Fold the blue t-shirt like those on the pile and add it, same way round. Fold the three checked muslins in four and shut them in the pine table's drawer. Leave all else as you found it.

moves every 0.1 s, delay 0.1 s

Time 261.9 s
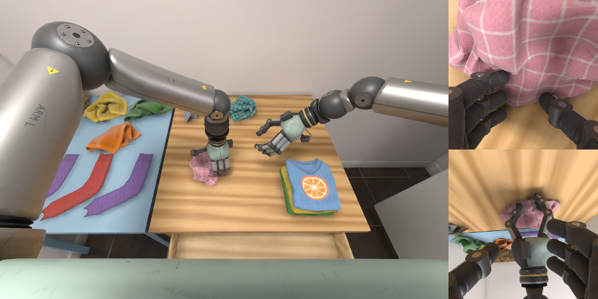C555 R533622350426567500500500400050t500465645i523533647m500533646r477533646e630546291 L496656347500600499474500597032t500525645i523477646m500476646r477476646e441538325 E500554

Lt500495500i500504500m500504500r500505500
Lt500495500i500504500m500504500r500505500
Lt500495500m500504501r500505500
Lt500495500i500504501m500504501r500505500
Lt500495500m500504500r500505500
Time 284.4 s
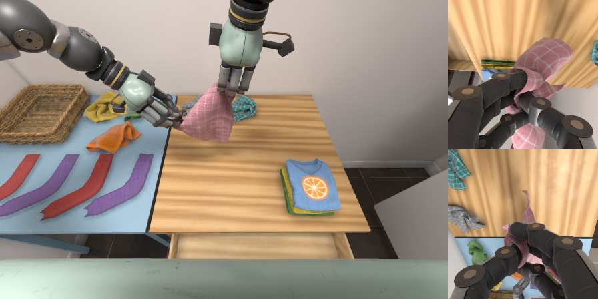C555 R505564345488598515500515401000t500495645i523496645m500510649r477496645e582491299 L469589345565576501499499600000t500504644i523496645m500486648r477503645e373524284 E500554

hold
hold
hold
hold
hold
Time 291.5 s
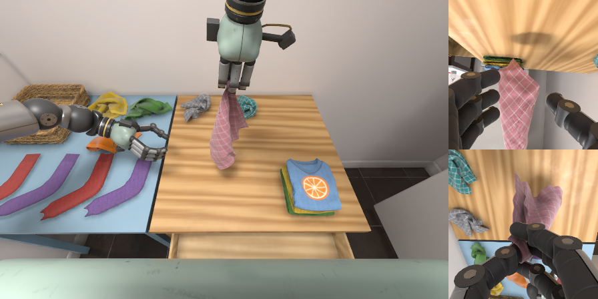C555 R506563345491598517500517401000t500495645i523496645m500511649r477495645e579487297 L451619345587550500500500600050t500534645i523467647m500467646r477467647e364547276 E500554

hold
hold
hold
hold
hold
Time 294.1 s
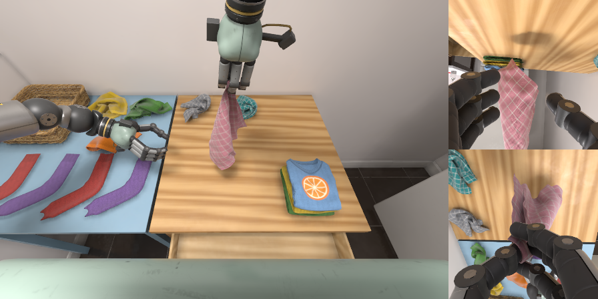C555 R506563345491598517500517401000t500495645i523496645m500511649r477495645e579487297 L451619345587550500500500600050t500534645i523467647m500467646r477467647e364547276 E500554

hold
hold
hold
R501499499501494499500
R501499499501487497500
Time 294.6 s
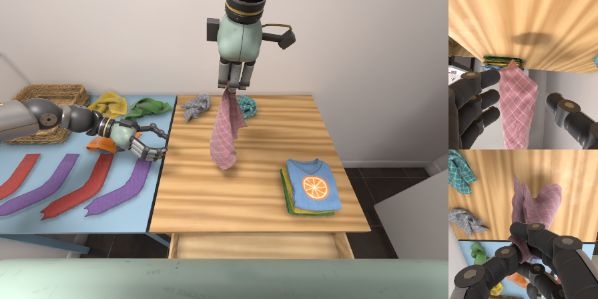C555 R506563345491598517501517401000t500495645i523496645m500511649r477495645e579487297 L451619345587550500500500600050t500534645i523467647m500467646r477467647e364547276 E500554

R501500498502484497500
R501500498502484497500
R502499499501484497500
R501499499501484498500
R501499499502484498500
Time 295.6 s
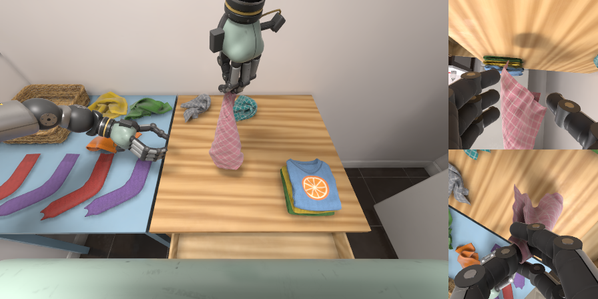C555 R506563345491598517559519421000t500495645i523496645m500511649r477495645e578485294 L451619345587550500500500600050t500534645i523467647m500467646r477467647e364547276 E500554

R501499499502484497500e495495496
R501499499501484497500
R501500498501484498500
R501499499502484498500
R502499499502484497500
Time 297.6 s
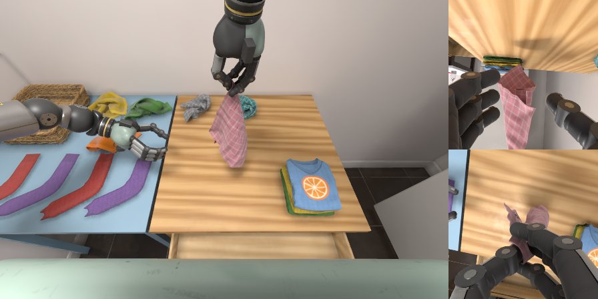C555 R506563345492598517595502531000t500496645i523496645m500511649r477495645e574478287 L451619345587550500500500600050t500534645i523467647m500467646r477467647e364547276 E500554

R501499498502484498500
R502499498501484497500
R501499499501484497500
R501499499502484498500
R501499499502484497500e501503504
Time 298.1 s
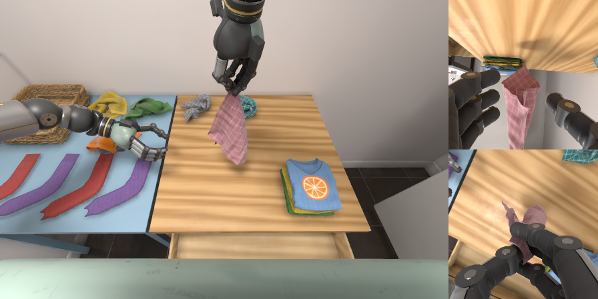C555 R506563345492598517581497559000t500496645i523496645m500511649r477495645e573477285 L451619345587550500500500600050t500534645i523467647m500467646r477467647e364547276 E500554

R501499499502485497500
R501500499501485498500
R501500498501484497500
R501499498501484497500
R501499499502485498500
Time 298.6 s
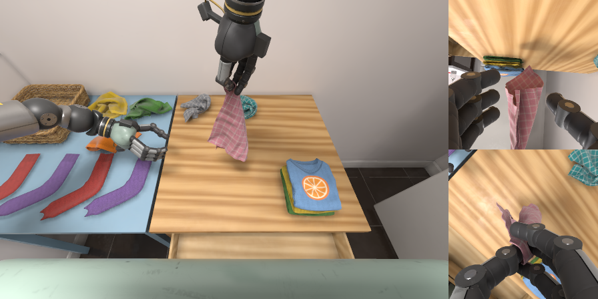C555 R506563345492598517562492578000t500496645i523496645m500511649r477495645e573477285 L451619345587550500500500600050t500534645i523467647m500467646r477467647e364547276 E500554

R502499499501491499500
hold
hold
hold
hold
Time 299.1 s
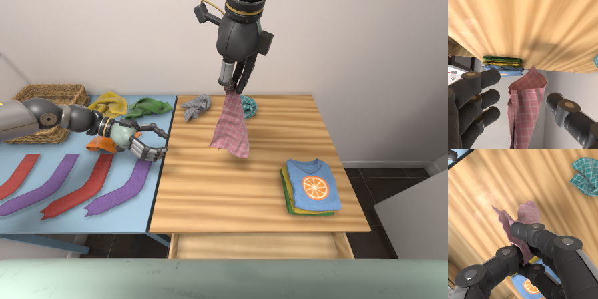C555 R506563345491598517550490586000t500496645i523496645m500511649r477495645e573476284 L451619345587550500500500600050t500534645i523467647m500467646r477467647e364547276 E500554

hold
hold
hold
hold
R502499499
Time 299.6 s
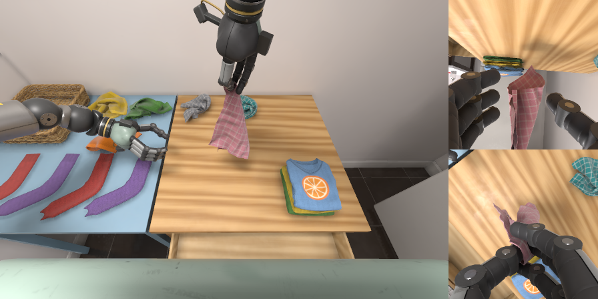C555 R506563345492598517550490586000t500496645i523496645m500511649r477495645e573476284 L451619345587550500500500600050t500534645i523467647m500467646r477467647e364547276 E500554

hold
R502499499
hold
hold
hold
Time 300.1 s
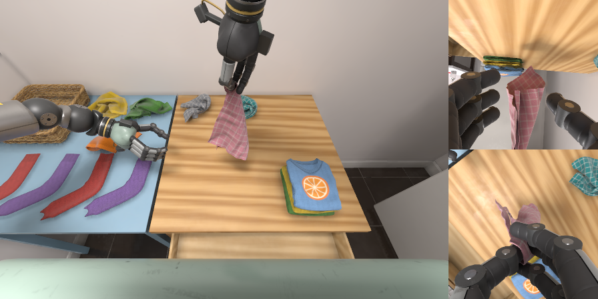C555 R506563345492598517550490586000t500496645i523496645m500511649r477495645e573476284 L451619345587550500500500600050t500534645i523467647m500467646r477467647e364547276 E500554

hold
hold
hold
hold
hold
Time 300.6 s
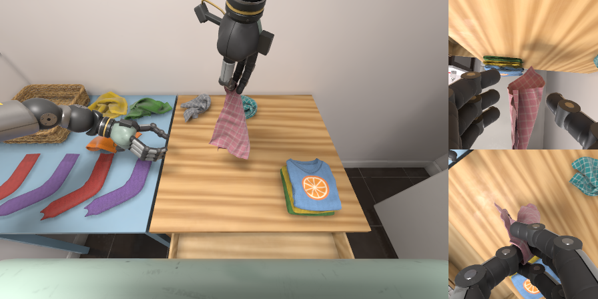C555 R506563345492598517550490586000t500496645i523496645m500511649r477495645e573476284 L451619345587550500500500600050t500534645i523467647m500467646r477467647e364547276 E500554

hold
hold
hold
hold
hold
L508495498500500497500t500498500i500502500m500501500r500501500
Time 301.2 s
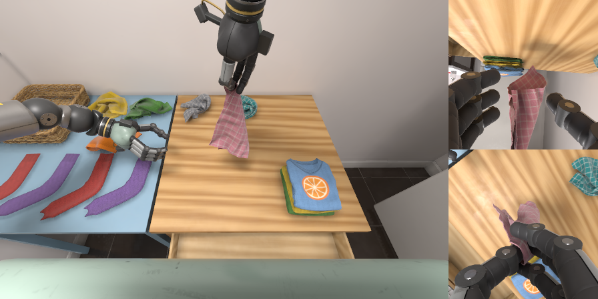C555 R506563345492598517550490586000t500496645i523496645m500511649r477495645e573476284 L451619345587550500500500600050t500534645i523467647m500467646r477467647e364547276 E500554

L515492496500500494500t500495500i500505500m500505500r500505500
L517492495500499494500i500506500m500508500
L517492495500499494500t500495500i500506500m500505500r500505500
L517491496500500493500t500495500i500506500m500505500r500505500
L517491496500500493500t500495500m500504500r500505500
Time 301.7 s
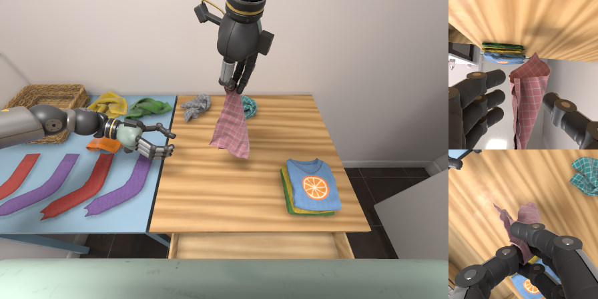C555 R506563345492598517550490586000t500496645i523496645m500511649r477495645e573476284 L458615343592540501499500600039t500530645i523474647m500473646r477472647e364549275 E500554

L517491496500500493500t500497499i500502499m500501500r500501500
L516491495500500493500t500494498i500503499m500503499r500503499
L516491495500500493500t500499500i500501500m500500501r500501500
L517492495500500494500t500497500i500502500m500502500r500502500
L517492496500500494500t500495499i500503500m500503500r500503500
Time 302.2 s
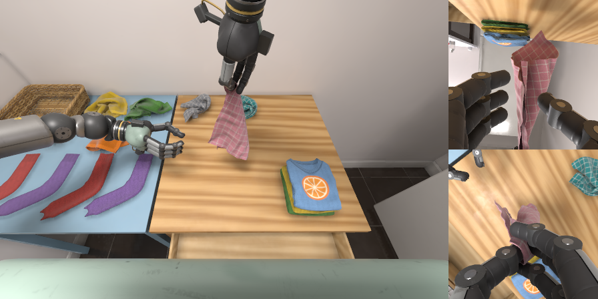C555 R506563345492598517550490586000t500496645i523496645m500511649r477495645e573476284 L467611341596528500500500600031t500524644i523478646m500476647r477476646e364552276 E500554

L517491496500499493500t500500501i500499500m500501500r500499500
L517493496500499494500r500500501
L518494496500500495500r500499500
L518497498501500497500
L519502499t500501500
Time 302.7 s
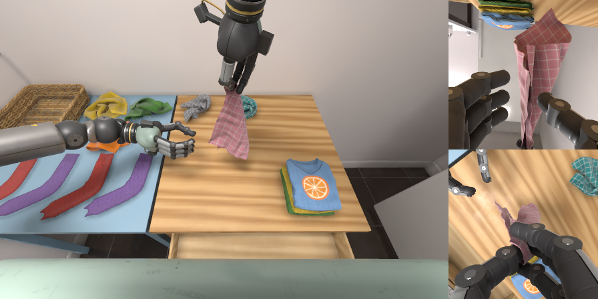C555 R506563345492598517550490586000t500496645i523496645m500511649r477495645e573476284 L476607340598518500499501600029t500524645i523477646m500478647r477477647e366556279 E500554

L519502499e508501514
L519502498
L519502499
L519503499
L519503499
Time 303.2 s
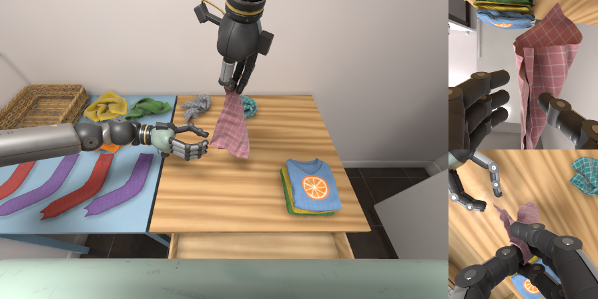C555 R506563345492598517550490586000t500496645i523496645m500511649r477495645e573476284 L486609340598517501499500600030t500525645i523477646m500478647r477477646e369557285 E500554

L517502499
L511501499
hold
L501499498
hold
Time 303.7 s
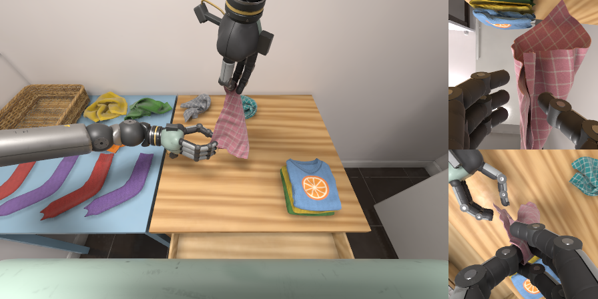C555 R506563345492598517550490586000t500496645i523496645m500511649r477495645e573476284 L492610340598517501499500600030t500525645i523477646m500478647r477477646e372559289 E500554

L501499499
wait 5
Lt500496500i500503500m500503500r500502500
Lt500494500i500505500m500505500r500504500
Lm500505500
Lt500494500i500505500m500505500r500504500
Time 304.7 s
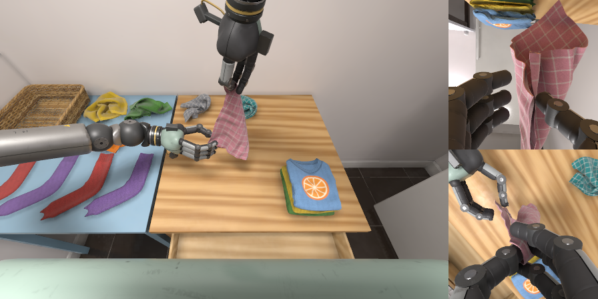C555 R506563345492598517550490586000t500496645i523496645m500511649r477495645e573476284 L492610340598517501499500600023t500521645i523480646m500481647r477479646e372559289 E500554

Lt500494500i500505500m500505500r500504500
Lt500495500i500505500m500505500r500504500
Lt500494500i500505500m500505500r500504500
Lt500494500i500505500m500505500r500504500
Lt500495500i500505500m500505500r500504500
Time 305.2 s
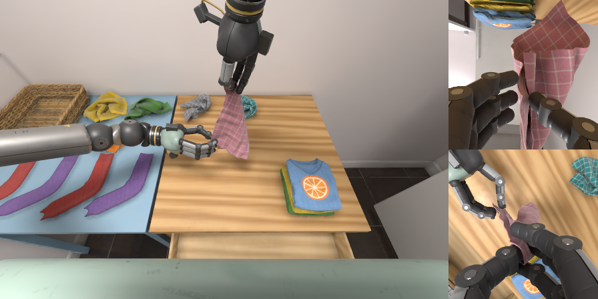C555 R506563345492598517550490586000t500496645i523496645m500511649r477495645e573476284 L492610340598517501499500600009t500514645i523487647m500487647r477485646e372559289 E500554

Lt500494500i500505500m500505500r500504500
Lt500494500i500505500m500506500r500504500
Lt500494500i500505500m500506500r500504500
Lt500494499i500505500m500507499r500504500
Lt500497499i500505500m500503499r500504500
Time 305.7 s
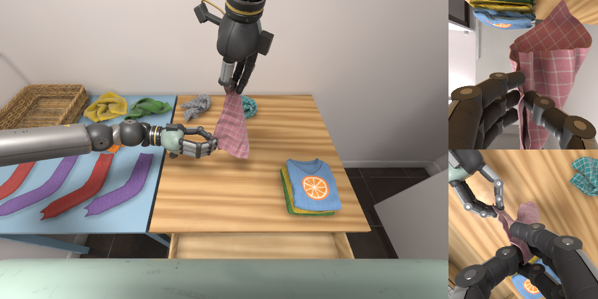C555 R506563345492598517550490586000t500496645i523496645m500511649r477495645e573476284 L492610340598517501499500600000t500509646i523494647m500491648r477490646e372559289 E500554

Li500505500r500505500
Li500504500r500505500
Lm500504498r500505500
Lr500505500
Lt500495498i500501499m500505498r500500499
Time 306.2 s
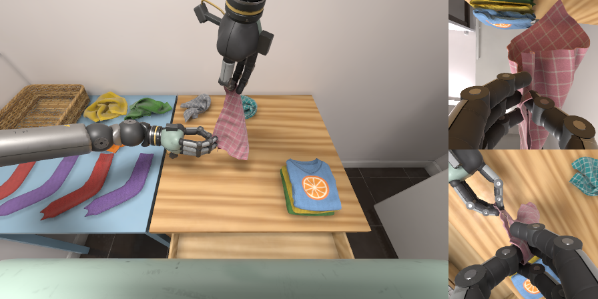C555 R506563345492598517550490586000t500496645i523496645m500511649r477495645e573476284 L492610340598517501499500600000t500509646i523499647m500491648r477497647e372559289 E500554

Lt500491497i500503499m500507498r500501499
Lt500488495i500504498m500509497r500502499
Lr500502499
Lt500489495i500503499r500502499
Lm500510496
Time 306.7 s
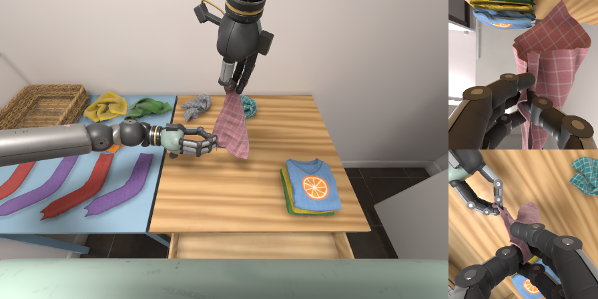C555 R506563345492598517550490586000t500496645i523496645m500511649r477495645e573476284 L492610340598517501499500600000t500507646i523503645m500490648r477499645e372559289 E500554

hold
hold
hold
hold
hold
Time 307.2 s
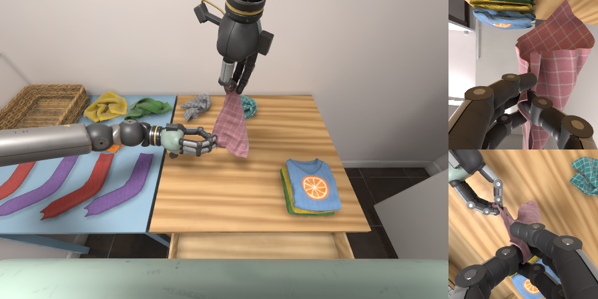C555 R506563345492598517550490586000t500496645i523496645m500511649r477495645e573476284 L492610340598517501499500600000t500507646i523504645m500490648r477500645e372559289 E500554

hold
hold
hold
hold
hold
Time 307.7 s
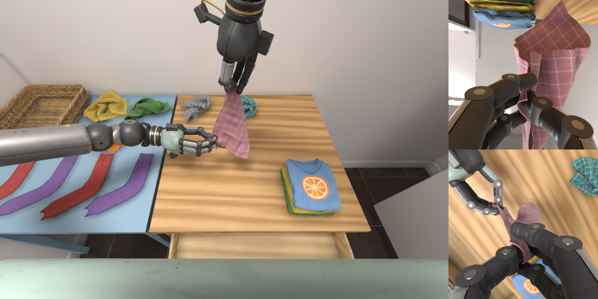C555 R506563345492598517550490586000t500496645i523496645m500511649r477495645e573476284 L492610340598517501499500600000t500506646i523504645m500490648r477500645e372559289 E500554

hold
hold
hold
hold
hold
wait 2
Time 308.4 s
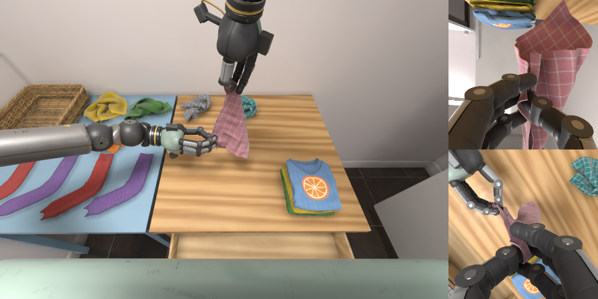C555 R506563345492598517550490586000t500496645i523496645m500511649r477495645e573476284 L492610340598517501499500600000t500506646i523504645m500490648r477500645e372559289 E500554

hold
hold
R503500499500507501500 L499496499500500503500
R504501499499514502500 L497494500500500506500
R505501498499515503500 L497492500501500507500
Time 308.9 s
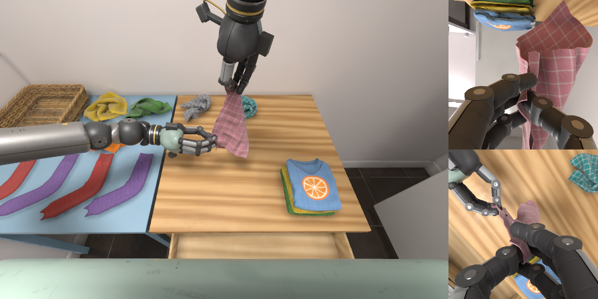C555 R507563345492598517556490582000t500496645i523496645m500511649r477495645e573476284 L491609340598520501499500600000t500506646i523504645m500490648r477500645e372558288 E500554

R505500498499516503500 L497493500501500508500
R505500499499516503500 L497493500501500508500
R504501499498516503500 L496492500501500507500
R504502499498516503500 L496492500500500507500
R504501499499516503500 L497492500500500508500
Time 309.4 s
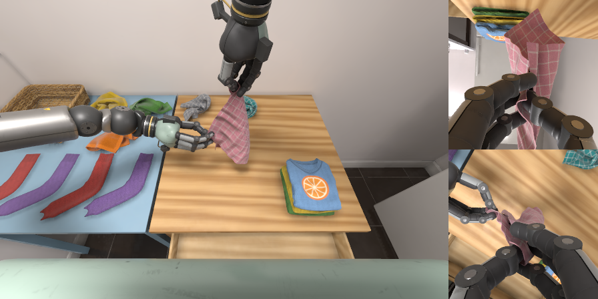C555 R508564345491598517579496561000t500496645i523496645m500511649r477495645e576478286 L489606341594533502499498600000t500506646i523504645m500490648r477500645e370551287 E500554

R505501498499516503500 L497493500501501508500
R505501498499516503500 L497493500501501507500
R505501499499515503500 L497492500501500507500
R505501499499515503500 L497492500501500507500e502485502
R504500499498516503500 L497492500501500507500
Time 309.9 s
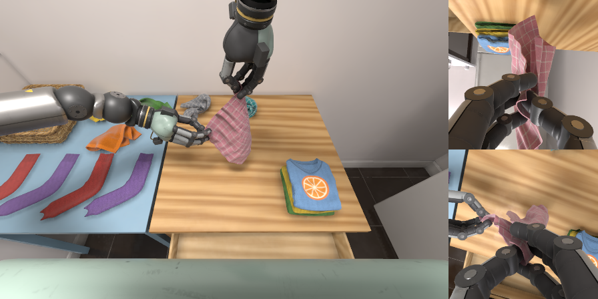C555 R510565345491598517594502535000t500496645i523496645m500511649r477495645e579481288 L486602341589546502500497600000t500506646i523504645m500490648r477500645e370545286 E500554

R504501499498516503500 L497493500500500508500
R505502498499516502500 L497492500500500508500
R507502498499515502500 L498490500501500508500
R507502499499515503500e505503501 L498490500501500508500
R507503499499516503500 L498490500501499508500
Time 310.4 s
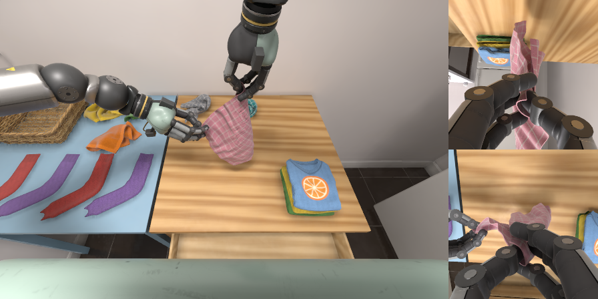C555 R512566345491598517599507508000t500496645i523496645m500511649r477495645e582483290 L484599342582557502500496600000t500506646i523504645m500490648r477500645e371538287 E500554

R507503499498516503500 L498491500501499509500
R507502498498516503500 L498491500501500509500
R507502499499516503500 L498490500501500508500
R507503499499515503500 L498490500501500508500
R506502498499515503500 L498491500501500508500
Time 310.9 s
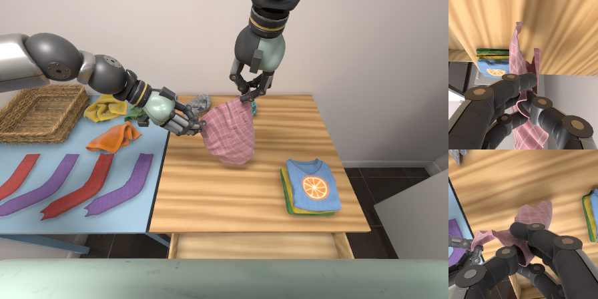C555 R516568345491598517596513475000t500496645i523496645m500511649r477495645e586485291 L482594342571570505499494600000t500506646i523504645m500490648r477500645e373531288 E500554

R506502498499516502500 L498491500501499508500
R507503499498516502500 L498490500501499509500
R506503499498516503500 L498491500501500509500
R507503499499516503500 L498491501501500508500
R507503499499516503500 L498490501501500508500
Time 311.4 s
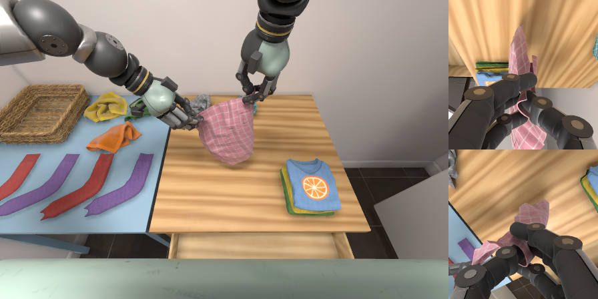C555 R519570345491598517585516449000t500496645i523496645m500511649r477495645e589487293 L480590343560580506500492600000t500506646i523504645m500490648r477500645e378523290 E500554

R506503499498515503500e504503501 L499491499501499508500
R505503498498515503500 L500492499501499508500e515481505
R505503498498515503500 L501492500501499509500
R506504499497516504500 L500492500501499509500
R506505499497516504500 L501493500501499508500
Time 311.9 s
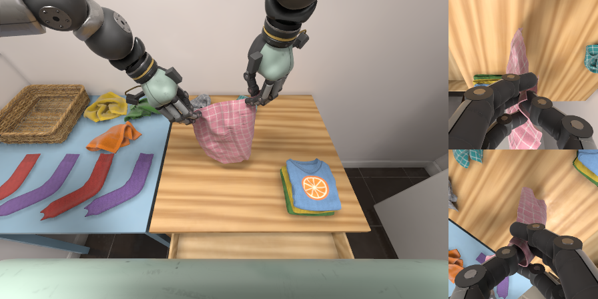C555 R522572345490598516562519424000t500496645i523496645m500511649r477495645e592489293 L479585344546589509499490600000t500506646i523504645m500490648r477500645e384513293 E500554

R505504499498515503500 L501493500501499508500
R505504499498515503500 L500492499501499508500
R506504499498516503500 L500492499501499508500
R506504499498516503500 L501493500501499508500
R505504499498515504500 L501492500501499508500
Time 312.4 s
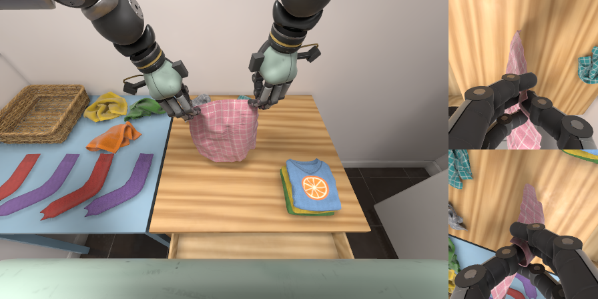C555 R525575345489598515535518408000t500496645i523496645m500511649r477495645e596493295 L479582344532594511499489599000t500506646i523504645m500490648r477500645e392505295 E500554

R505504499498515504500 L500493500501499508500
R505504499498516503500 L500493500501500508500
R505504498497516503500 L501492499501500508500
R505504498497514503500e505504500 L500493499501499508500
R503502499499509502500 L500495499501499505500
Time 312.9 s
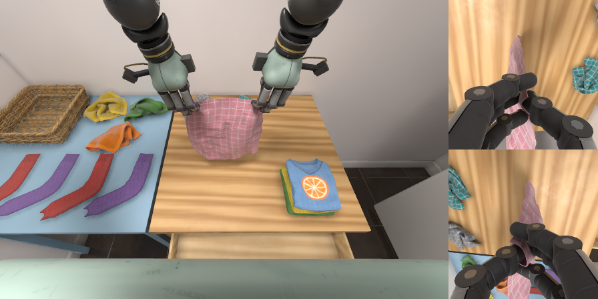C555 R527577345486598514505515401000t500496645i523496645m500511649r477495645e600497296 L479578345517598513500487599000t500506646i523504645m500490648r477500645e402498296 E500554

R501500499
hold
hold
hold
hold
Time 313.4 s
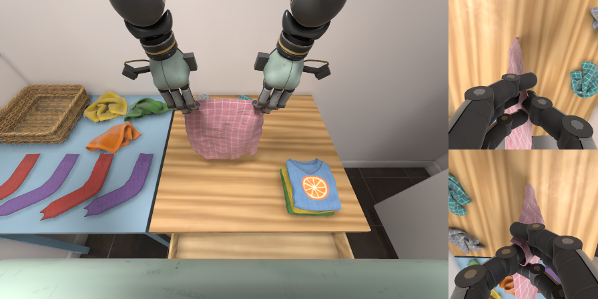C555 R528578345486598514500514401000t500496645i523496645m500511649r477495645e601497295 L478578345514598514500486599000t500506646i523504645m500490648r477500645e405496296 E500554

hold
R500499498
hold
R498499498 L499500499
hold
L499500499
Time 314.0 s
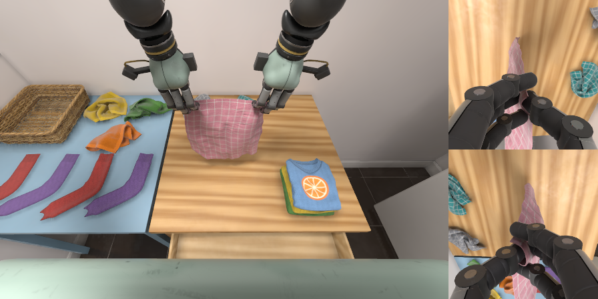C555 R527578345486598514500515401000t500496645i523496645m500511649r477495645e601497295 L478578345514598514500486599000t500506646i523504645m500490648r477500645e405496296 E500554

hold
hold
hold
hold
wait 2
R500502507501500500500 L499502507501500500500
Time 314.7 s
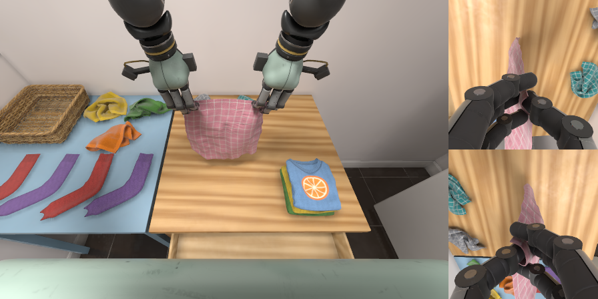C555 R527578345486598514500514401000t500496645i523496645m500511649r477495645e601497295 L478578345514598514500486599000t500506646i523504645m500490648r477500645e404496296 E500554

R500505516502500500500 L498505516502500500500
R499507520502501500500 L497507520502499500500
R499507520502501500500 L497507520503499500500
R500507519503501500500 L497506518503499500500e506502506
R500506518503501500500 L497506517503499500500
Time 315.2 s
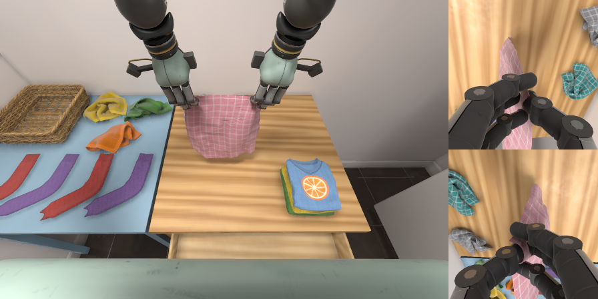C555 R527581353486598517499517401000t500496645i523496645m500511649r477495645e598499299 L477581353514598517499483599000t500506646i523504645m500490648r477500645e406498299 E500554

R500506518503501500500 L498505518503499500500
R499506519 L498506519503499500500
R499507519502501500500 L498507519503499500500
R500507519503501500500 L497507518503499500500
R500507518503500500500 L498507518503500500500
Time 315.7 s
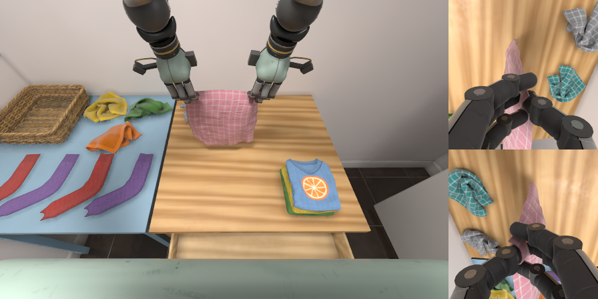C555 R526584363486597521498521402000t500496645i523496645m500511649r477495645e594502303 L476584363513597521497479598000t500506646i523504645m500490648r477500645e409500302 E500554

R499509516503500500500 L499509517503500500500
R500511516503501500500e493506507 L499511516503499500500
R501512516503501500500 L499512515503499500500
R500513515503501500500 L499513515503500500500
R500513514503501500500 L500512515503500500500
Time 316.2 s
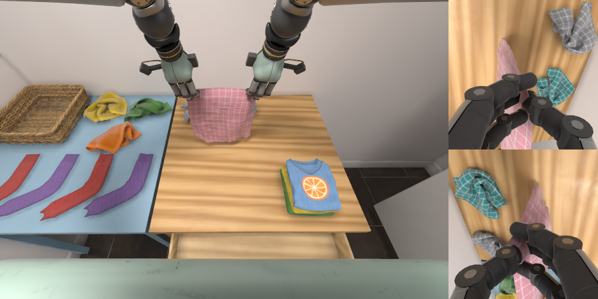C555 R526590375487596526497526403000t500496645i523496645m500511649r477496645e591505307 L475591374513596527496474596000t500506646i523504645m500490648r477500645e411504306 E500554

R500512513503500501500 L500513513503499500500
R500512509503500500500 L500512508503499500500
R501511496 L500511496e500504502
R500510484501500500500 L500509485e496500498
R500508479 L500508479
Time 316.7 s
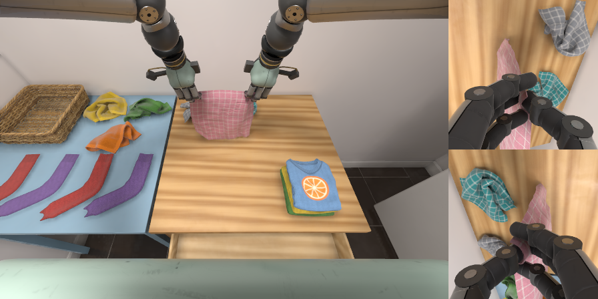C555 R526598379487594530496530405000t500496645i523496645m500511649r477496645e590509309 L475598379513594531495470595000t500506646i523504645m500490648r477500645e412508309 E500554

R500508479 L500509478
R500510480 L500510480
R500511481 L500510481
R500510480e505501498 L500510481
R501509479 L499510480
